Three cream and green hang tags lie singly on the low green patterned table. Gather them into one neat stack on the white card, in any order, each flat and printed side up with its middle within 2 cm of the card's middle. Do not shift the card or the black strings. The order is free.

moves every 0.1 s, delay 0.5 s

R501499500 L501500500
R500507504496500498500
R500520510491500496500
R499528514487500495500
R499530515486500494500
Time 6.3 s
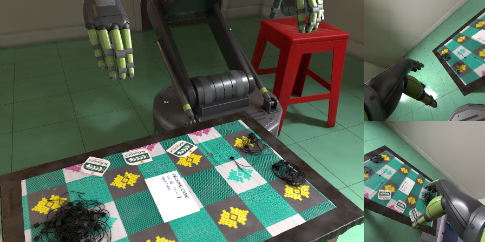C534 R465564401500600499538499408096t515488623i521606624m504606625r487607622l472604602e411513485 L561558443501600500461500592096t515512623i521394624m504394625r487393622l472396602e586560510

R499530515486500494500
R499531515486500494500
R499531515486500494500
R498530514486501494500
R498522510490501495500
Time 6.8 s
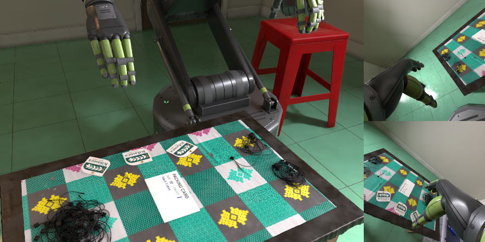C534 R465574405507598482538481409096t515488623i521606624m504606625r487607622l472604602e415525501 L561558443501600500461500592096t515512623i521394624m504394625r487393622l472396602e586560510

R500509504495500498500
hold
hold
hold
hold
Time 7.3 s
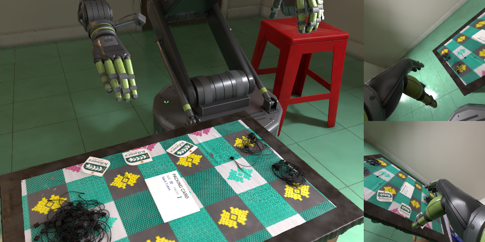C534 R464590412517589459534455417096t515488623i521606624m504606625r487607622l472604602e421531516 L561558443501600500461500592096t515512623i521394624m504394625r487393622l472396602e586560510

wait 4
R501503500e500504499 L501504500e499504499
R501510500e500511499 L501511500e499511499
R501517500e500518499 L501518500e500518500
R501523499e500521498 L501523499e500521502
R501525499e500522498 L501525499e500522503
R501523500e500521499 L501523500e500521502
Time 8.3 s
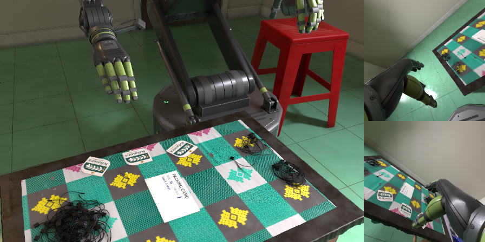C534 R464590412517589458534454418096t515488623i521606624m504606625r487607622l472604602e421531516 L561558443501600500461500592096t515512623i521394624m504394625r487393622l472396602e586561510

R501520500e500520500 L501520500e500520500
R501518500e499519500 L501519500e500520499
R501519500e499520499 L501520499e500520499
R501520500e500520499 L500521499e499521500
R501519499e500520500 L500520500e499520499
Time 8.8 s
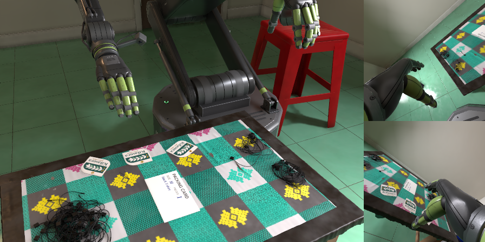C534 R464602412517589458534454418096t515488623i521606624m504606625r487607622l472604602e421543516 L561570443501600500461500592096t515512623i521394624m504394625r487393622l472396602e587572511

R500519499e500520500 L501519500e499520499
R500517500e499519500 L501517500e499520498
R501513500e498518502 L501513500e498518495
R501506500e499510501 L501506500e499510496
hold
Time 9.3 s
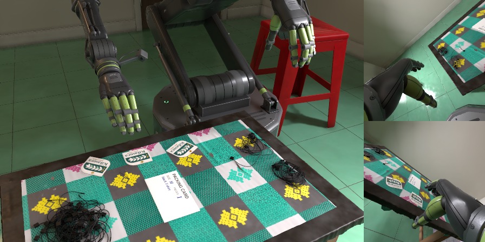C534 R464613412517589458534454418096t515488623i521606624m504606625r487607622l472604602e421554516 L561581443501600500461500592096t515512623i521394624m504394625r487393622l472396602e587584511

hold
hold
hold
R500503500
R500505500
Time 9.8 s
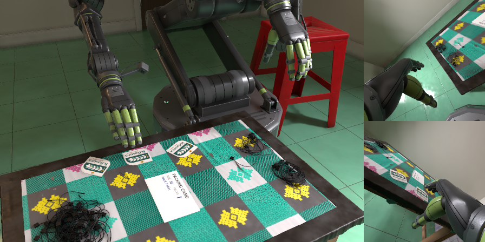C534 R464620412517589458534454418096t515488623i521606624m504606625r487607622l472604602e421561516 L561588444501600500461500592096t515512623i521394624m504394625r487393622l472396602e586590510

R500504500
hold
hold
hold
R502510496497500499500
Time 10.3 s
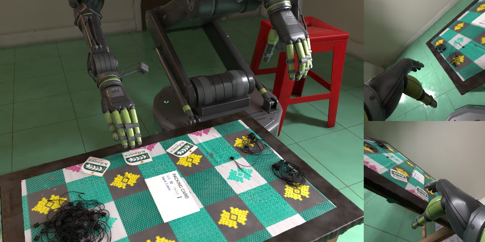C534 R464621412517589458534454418096t515488623i521606624m504606625r487607622l472604602e421561516 L561588444501600500461500592096t515512623i521394624m504394625r487393622l472396602e586590510

R503520493493500497500
R502520495492500497500
R500515500494500498500
R496509507494499498500
R492506515494499497500
R490505519494498497500 L500500499
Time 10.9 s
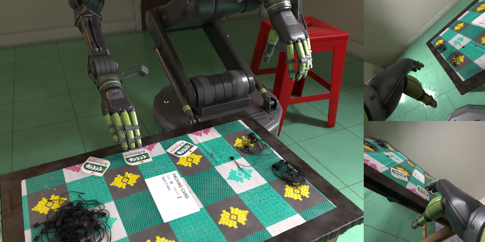C534 R465625411519587455533451419096t515488623i521606624m504606625r487607622l472604602e422563513 L561588444501600500461500592096t515512623i521394624m504394625r487393622l472396602e586590510

R491505519494498497500
R490505519494498497500m500497501
R491504518494498497500i500498501 L501500500
R494502511
R498501504
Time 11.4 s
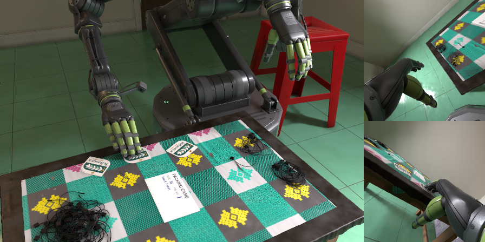C534 R463631413524579444531439427096t515488623i521607624m504608625r487607622l472604602e420562513 L561588444501600500461500592096t515512623i521394624m504394625r487393622l472396602e586590510

Rm500497500
Rm500496500
R501500500i500498501
R501494499
R502488497499500500500
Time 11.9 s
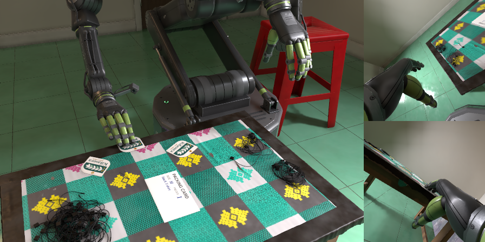C534 R459632421529572437530430435096t515488623i521606624m504608625r487607622l472604602e420560514 L561588443501600500461500592096t515512623i521394624m504394625r487393622l472396602e586590510

R503484492494500497500m500499501
R504485489489500494500i500502499m500502500
R505486487486500494500
R505487488486500494500
R503491493491500496500
R502497497
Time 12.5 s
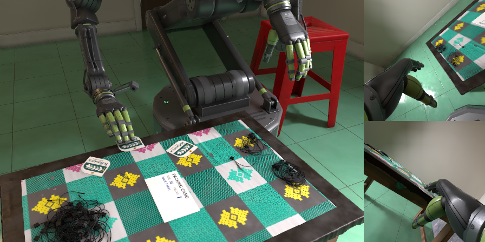C534 R459628419531569434529428437096t515488623i521604625m504604625r487607622l472604602e419560514 L561588443501600500461500592096t515512623i521394624m504394625r487393622l472396602e586590510

hold
hold
hold
R500499500
Rt500515501m500486500r500490501l500489505
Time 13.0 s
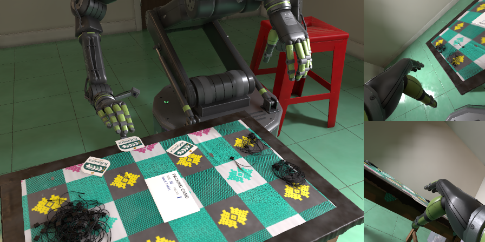C534 R461622414536553423522415452096t515488623i521602625m504606625r487607622l472604602e423565512 L561588443501600500461500592096t515512623i521394624m504394625r487393622l472396602e586590510

Rt499524502i501491502m500481501r499481503l497487506
Rt499539502i502481504m499484502r497480503l496483507
Rt500534499i502480503m498490503r498481501l497482505
Rt501524499i501480501m499490503r500481499l499482503
Ri499480500m500488502r502482498l501484502
Ri499480498m501486500r502484498l502488500
Ri499484497m501485499r501487498l503491499
Ri499491498m501485498
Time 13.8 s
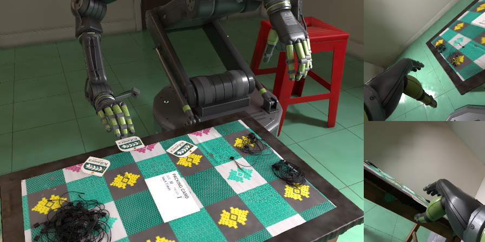C534 R461622414536553423522415452056t514517626i522587629m503589627r486588625l468589609e423565512 L561588443501600500461500592096t515512623i521394624m504394625r487393622l472396602e586590510

Ri499494498m501486498l502495498
Rm500487497l502496499
Rl501497499
hold
Rt500504500i500495500m500495500r500495500l500494500
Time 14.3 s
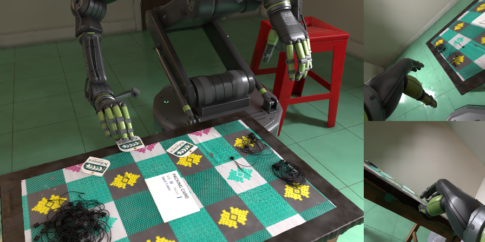C534 R461623414536553423522415452015t515534624i522559627m503570628r487563622l470567611e423565512 L561588443501600500461500592096t515512623i521394624m504394625r487393622l472396602e586590510

R501498500t500505500
R501497500r500495500l500494500
R500497499t500504499m501499499r500490500l500491500
Rt501509497i500495498m501498498
Rt501515494i499493497m501496497
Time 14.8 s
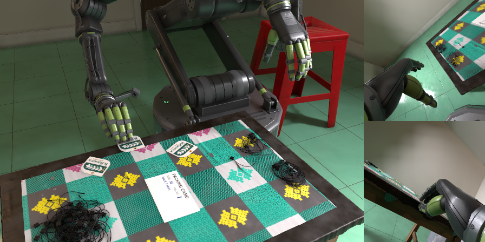C534 R461623414536553423522415452005t515534624i521555626m504554625r487560621l472562609e423565512 L561588443501600500461500592096t515512623i521394624m504394625r487393622l472396602e586590510

R501499500
R501499500t501517494i499493497m500496498r501497499
Rm500497499
Rt502516495
R501499500i500494498
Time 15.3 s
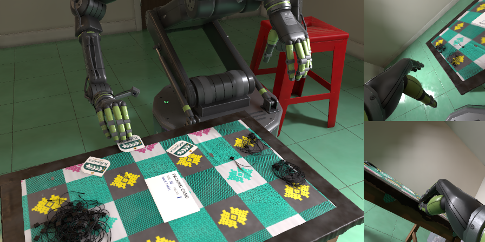C534 R461622414536553423522415452000t515536625i521550626m504551625r487549622l472550610e423565512 L561588443501600500461500592096t515512623i521394624m504394625r487393622l472396602e586590510

R501495500
R501491499
R501486497
R503482495
R506480491i499491497r501497499
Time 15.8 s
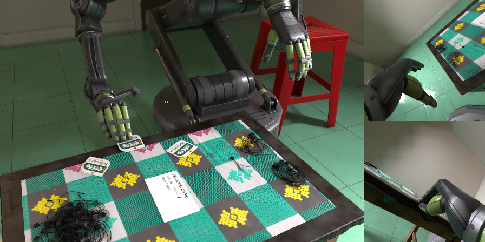C534 R461621414536553423522415452000t515537624i521549625m504550625r487548622l472549610e423565512 L561588443501600500461500592096t515512623i521394624m504394625r487393622l472396602e586590510

R509481485
R516486474502501501500
R524492463503501501500
R527495458504502502500
R528497458504502502500
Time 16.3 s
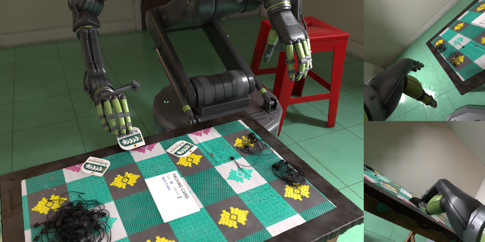C534 R462614412536553423523415452000t516539624i522551626m504550625r487548622l472549610e420561514 L561588443501600500461500592096t515512623i521394624m504394625r487393622l472396602e586590510

R529497458504501502500
R528497457504502502500
R527497458503502502500
R527497460503501502500
R522501468503501502500
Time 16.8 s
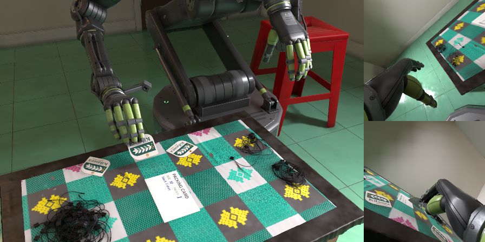C534 R474610393533558425523419447000t516539624i522551626m504550625r488547622l472549610e426570504 L561588443501600500461500592096t515512623i521394624m504394625r487393622l472396602e586590510

R515506478502501501500
R508511488501501501500
R503513496
R500509500
hold
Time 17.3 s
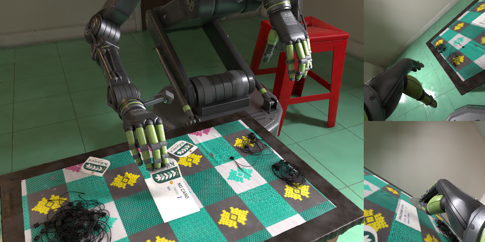C534 R488609372529564429524423441000t516539624i522551626m504550625r488547622l472549610e439581487 L561588443501600500461500592096t515512623i521394624m504394625r487393622l472396602e586590510

Rm500498500r500497498
hold
Rt501510497i499493498m500499500r500498499
Rt500503499i499498499m500500499r501500500
Rt500499500i500501500m500501499r500502501l500501500
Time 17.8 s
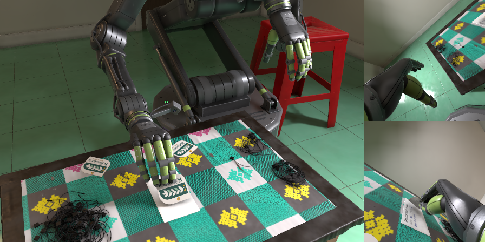C534 R490614369528564429524423440000t516539624i522551626m504550625r488547622l472549610e442583484 L561588443501600500461500592096t515512623i521394624m504394625r487393622l472396602e586590510

Rt500497500i500505501m500504500r500503500l500504500
Rt500496500i501507501m500506500r500505500l500505500
Rt500493500i501515501m500509501r501510500l500511500
Ri500513500m500507500r501508500
Rt499499500i499510500r500509500l500506500
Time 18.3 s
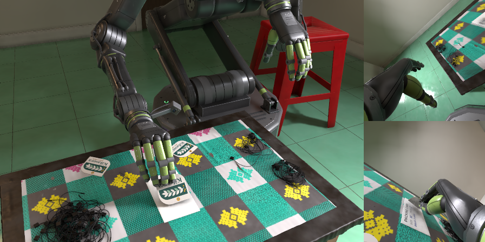C534 R490614369528564429524424440000t516537624i521550625m504550625r488548622l472549610e442583484 L561588443501600500461500592096t515512623i521394624m504394625r487393622l472396602e586590510

Ri499501499m500502500l500504500
hold
R501500500501500500500i500497499
R500502502508500503500m500501500
R500505503515500506500
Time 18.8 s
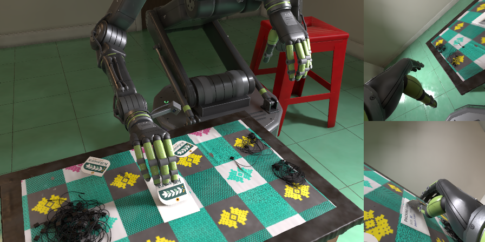C534 R490614369528564429524424440016t516530625i522563626m504559625r488558622l472561610e442583484 L561588443501600500461500592096t515512623i521394624m504394625r487393622l472396602e586590510

R500506505517500507500
R499505506517500507500e509506501
R498504506518500508500e508505498
R498503506517500508500
R497503507515500506500
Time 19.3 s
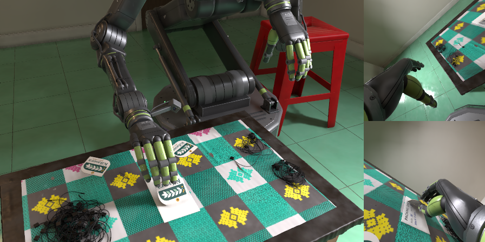C534 R489615370525573437527432432013t515533624i521561626m504561625r488562622l472563610e442583485 L561588443501600500461500592096t515512623i521394624m504394625r487393622l472396602e586590510

R497501507513500505500
R498501506514500506500
R499497505515500507500
R497480508
R496465511503500501500
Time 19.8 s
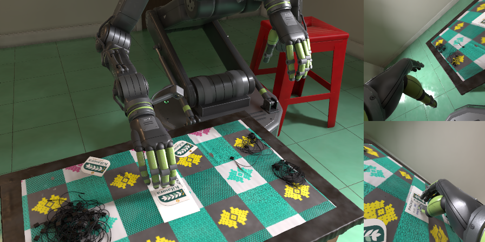C534 R487619374515592463534460415013t515533624i521561626m504561625r488562622l472563610e445584483 L561588443501600500461500592096t515512623i521394624m504394625r487393622l472396602e586591510

R497474509
R500490503
hold
hold
R484500511496506500500t500494500i500506500m500506500r500506499l501506500
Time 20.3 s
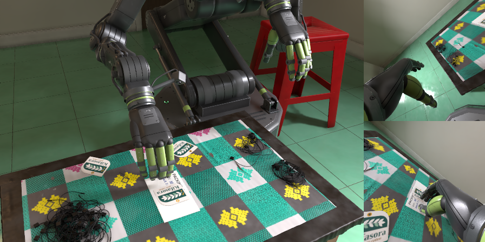C534 R485612379508598481536479409013t515533624i521561626m504561625r488562622l472563610e441581478 L561588443501600500461500592096t515512623i521394624m504394625r487393622l472396602e586591510

R467499522493513499500t500482500i500518500m500516500r500513500l500515500
R461499527492515499500t500471500i500528500m500527501r500527500l498527499
R462500526492515499500t500464500i500535500m500531501r500529502l498528496e507509552
R464503524492515499500t500470498i500529498m500527501r500531500l500524494
R467506522492515499500m500520499r500520499l502515494
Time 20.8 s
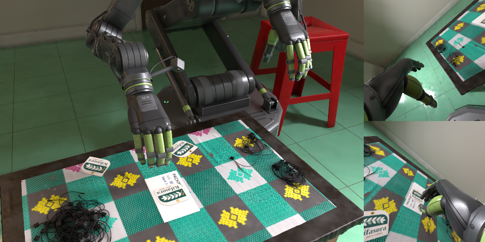C534 R482609382507597479533478408015t515532624i521562626m504562625r488562622l472564610e439581482 L561588443501600500461500592096t515512623i521394624m504394625r487393622l472396602e586591510

R469513521493513499500r500512498l502509496
R471519519495511500500l501504498
R472524518495510500500
R476525516495509500500
R486518510497506500500
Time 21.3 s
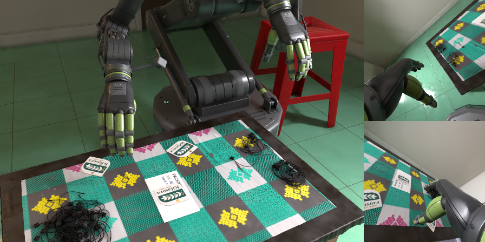C534 R461610395501593463505463407096t515490624i521603625m504601626r487603623l471601604e444585509 L561588443501600500461500592096t515512623i521394624m504394625r487393622l472396602e586591510

R496508502
R500503500
R501501500
hold
hold
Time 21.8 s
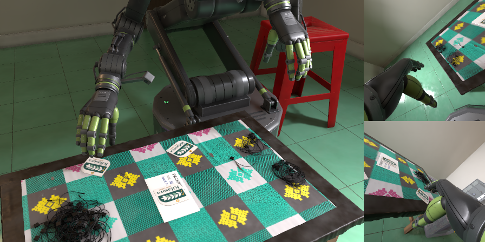C534 R448622404495589455489455412096t515488623i521602625m504606625r487607622l472604602e453586523 L561588443501600500461500592096t515512623i521394624m504394625r487393622l472396602e586591510

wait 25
R501509496496500500500
R502518494492500501500
R501519496492500501500
R500514499493499501500
R495508503495493501500
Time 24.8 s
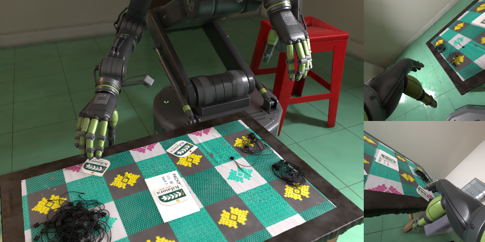C534 R448623404494589455489455412096t515488623i521602625m504606625r487607622l472604602e453586522 L561588443501600500461500592096t515512623i521394624m504394625r487393622l472396602e586591510

R490505508496487500500i500503499
R486505510497484500500
R486504510498483500500
R486503508498483499500
R486503507498483499500m499497501
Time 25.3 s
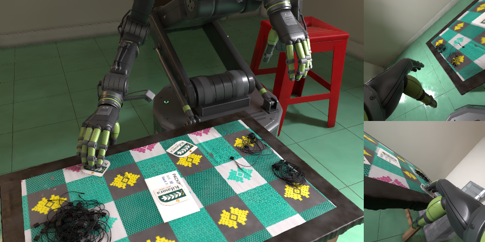C534 R447630402495582443494443418096t515488623i521604625m504607625r487607622l472604602e453586522 L561588443501600500461500592096t515512623i521394624m504394625r487393622l472396602e586591510

R486502507498483499500
R487502507498483499500
R487502506498483499500i500498501m500496501
R488502504498483499500
R488502504498482498500m500496501
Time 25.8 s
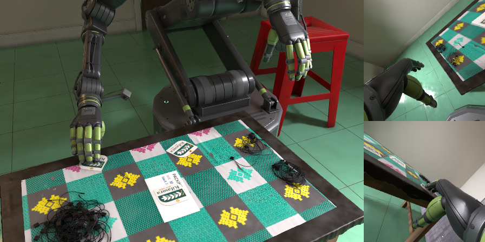C534 R441631406515577438518437425096t515488623i521607624m504608625r487607622l472604602e425567514 L561588443501600500461500592096t515512623i521394624m504394625r487393622l472396602e586591510

R489501504498484498500i500498501m500496501
R493500502499490499500
Rm500496500
hold
R501500500501500501500
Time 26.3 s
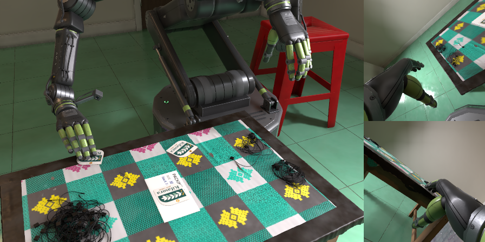C534 R436632409537573442539431439096t515488623i521607624m504608625r487607622l472604602e417559498 L561588443501600500461500592096t515512623i521394624m504394625r487393622l472396602e586591510

Rm501497500
hold
R500501500m501497501
R501501499
R502500497
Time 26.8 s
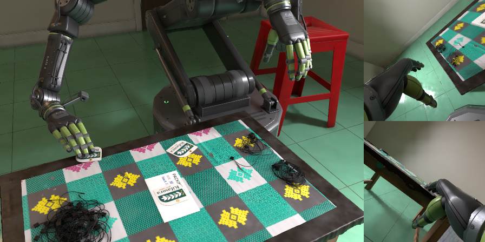C534 R434632410542571444543430443096t515488623i521605624m504606625r487607622l472604602e418560493 L561588443501600500461500592096t515512623i521394624m504394625r487393622l472396602e586591510

R503497496m500497501
R503491496
R504487495499502499500m500499500
R505488495495506497500i500501499m500502499
R505490495492509495500
R505490495491509495500i500502499
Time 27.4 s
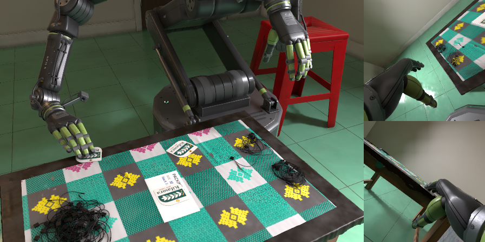C534 R434632409542572445544430443096t515488623i521605625m504605626r487607622l472604602e418560493 L561588443501600500461500592096t515512623i521394624m504394625r487393622l472396602e586591510

R505490494491509495500m500501500
R506491494491509494500
R505493496492508495500
R503495498
hold
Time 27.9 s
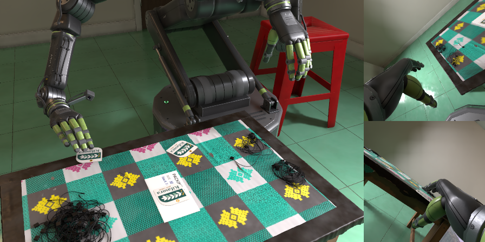C534 R436626406540563433533423446096t515488623i521601626m504605625r487607622l472604602e419562499 L561588443501600500461500592096t515512623i521394624m504394625r487393622l472396602e586591510

hold
hold
hold
Rt500513502i501506498m500491500r500493500l500494503
Rt500528502i501498501m500481501r500484503l499487506
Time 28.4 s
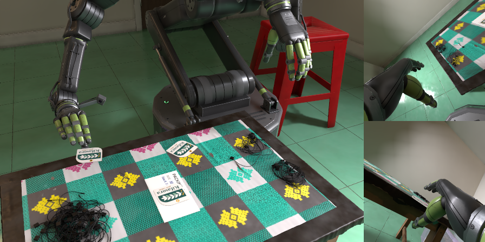C534 R437623404536553423522415452096t515488623i521601626m504606625r487607622l472604602e423567503 L561588443501600500461500592096t515512623i521394624m504394625r487393622l472396602e586591510

Rt500542502i501481504m499481501r498480503l495483507
Rt500535499i502480504m498489503r498481501l496483506
Ri501480503m498490503r499481500l498482504
Rt500509499i500480500m499490502r501482498l501483502
Ri499481499m500487501r501485499l502487501
Ri499484498m501486499r501485498l502491500
Ri499488498m501486499l502493499
Ri499492498m501486498r501493499
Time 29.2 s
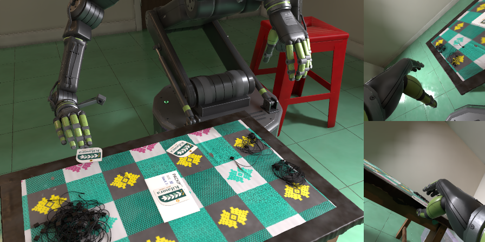C534 R437623404536553423523415452042t515529625i523584629m503587627r486584624l468585610e423567503 L561588443501600500461500592096t515512623i521394624m504394625r487393622l472396602e586591510

Ri499493498m501486498l502496499
Rm501490498l502497498
Rt500505500i500494499m500491498r500495500l501490499
Rm500494499
R501498499t500506499r500495500l500494500
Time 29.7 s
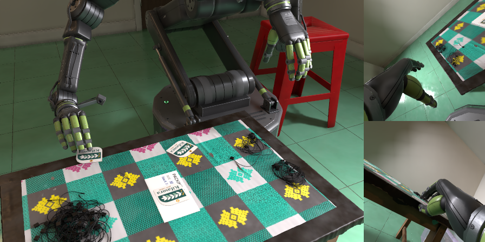C534 R437623404536553423523415452014t515534625i521560628m503567628r487562622l471566611e423567503 L561588443501600500461500592096t515512623i521394624m504394625r487393622l472396602e586591510

R501497499t501504498i500496498m500499499r500490500l501492499
R500497500t501509496i499494497m500498498
R500498500t502514495i499491497m500497498
Rt501514495i499491497
R501499500r501497499
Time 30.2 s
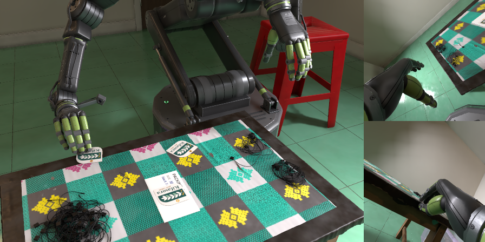C534 R437623404536553423523415452002t515536625i521553626m504553626r488556622l472556610e423567503 L561588443501600500461500592096t515512623i521394624m504394625r487393622l472396602e586591510

Rm501496498
R501499500
R501496500i499491496
R501491500
R502486498
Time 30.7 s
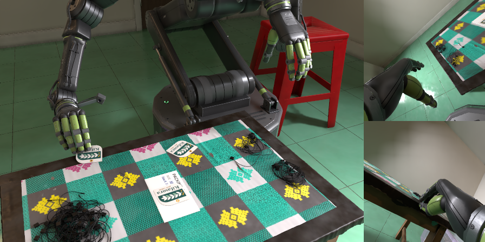C534 R437622404536553423522415452000t515539624i521552626m504552625r487548622l473549609e422566503 L561588443501600500461500592096t515512623i521394624m504394625r487393622l472396602e586591510

R503482495t501512496m500498499
R506480492
R512480488
R523486482501498501500
R533492478502496501500
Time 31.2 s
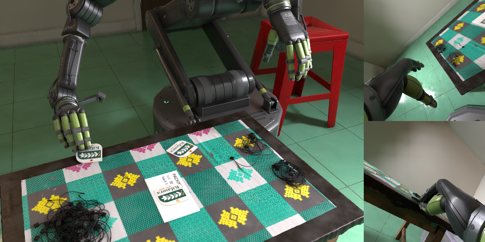C534 R438619404536553423523415452000t515539624i520552626m505551624r488547622l473549609e421564505 L561588443501600500461500592096t515512623i521394624m504394625r487393622l472396602e586591510

R540495475503494502500
R541497474503494502500
R542497474503495502500
R542497474503495502500
R541496474503495502500
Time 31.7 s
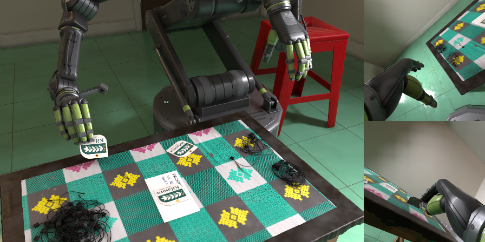C534 R445611397537555425524416451000t515540623i520551625m504552625r488545621l473549609e419562502 L561588443501600500461500592096t515512623i521394624m504394625r487393622l472396602e586591510

R541497474503495502500
R541497474503495502500t500510496
R539498475503495502500
R530501481502496502500
R520505487501497501500
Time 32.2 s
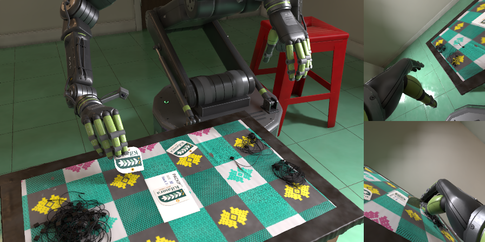C534 R468609382543560432532420450000t515540623i520551625m504552625r488545621l473549609e422566488 L561588443501600500461500592096t515512623i521394624m504394625r487393622l472396602e586591510

R510511494
R504513499
R501509501
hold
hold
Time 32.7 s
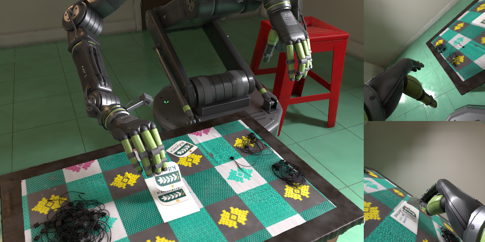C534 R488609370546564439539423449000t515540623i520551625m504552625r488545621l473549609e429568473 L561588443501600500461500592096t515512623i521394624m504394625r487393622l472396602e586591510

hold
hold
hold
R500500500
hold
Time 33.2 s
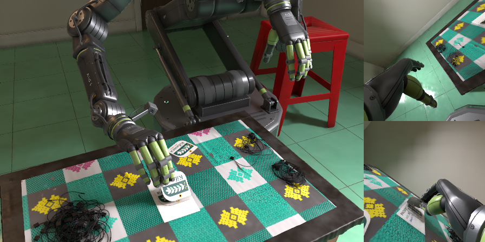C534 R489614369547564439539423449000t515540623i520551625m504552625r488545621l473549609e431570472 L561588443501600500461500592096t515512623i521394624m504394625r487393622l472396602e586591510

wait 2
Rt500505499i500496499m500498499
Rt501500500i500499500m500499500
Rt500498500i500502500m500502500r500502500l500502500
Rt500496500i500504500m500505500r500505500l500505500
Rt500494500i500512501m500509500r500511501l499511501
